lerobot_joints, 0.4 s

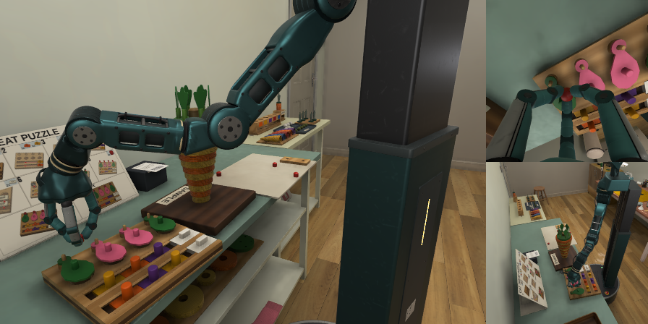R joints -68 37 65 -16 -66 -156, 317 508 853, 0 -1 -100, -71 -71 1, 12, tips 0 -15 152, 12 7 152, -12 7 152. Torso joints 682. Base. Camera -342 603 1185, 72 -62 -30, -66 -75 -3
{"j1.pos": -67.8, "j2.pos": 37.0, "j3.pos": 65.1, "j4.pos": -15.9, "j5.pos": -65.8, "j6.pos": -155.5, "grip.pos": 8, "thumb_x.pos": 0.0, "thumb_y.pos": -14.8, "thumb_z.pos": 151.6, "index_x.pos": 12.5, "index_y.pos": 7.2, "index_z.pos": 151.7, "middle_x.pos": -12.5, "middle_y.pos": 7.2, "middle_z.pos": 151.8, "t1.pos": 681.8, "forward.pos": 0.0, "left.pos": 0.0, "turn_left.pos": 0.0}

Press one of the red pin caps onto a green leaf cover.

{"j1.pos": -67.1, "j2.pos": 43.9, "j3.pos": 49.3, "j4.pos": -11.7, "j5.pos": -54.8, "j6.pos": -161.3, "grip.pos": 10, "thumb_x.pos": 0.0, "thumb_y.pos": 8.6, "thumb_z.pos": 137.8, "index_x.pos": -17.2, "index_y.pos": -10.0, "index_z.pos": 128.7, "middle_x.pos": 16.5, "middle_y.pos": -9.8, "middle_z.pos": 128.9, "t1.pos": 681.7, "forward.pos": 0.1, "left.pos": 0.0, "turn_left.pos": 0.0}
